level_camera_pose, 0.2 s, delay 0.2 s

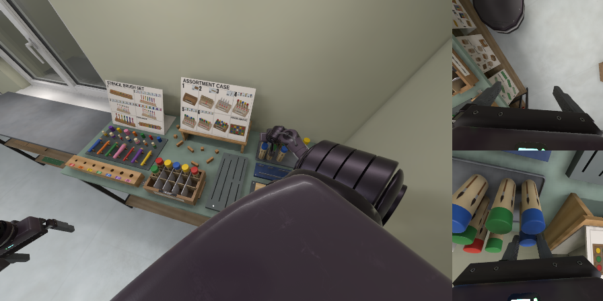R 235 708 588, 1 83 56, -100 1 0, 34. L -557 565 48, 0 100 0, -76 0 -65, 110. Base. Head -41 54. Camera 1633, 0 81 58, 100 0 0
R559677397501583556400501500034 L361641262500600500424500435110 B500500500 E500500

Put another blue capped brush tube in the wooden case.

R559662397501582557400500501031
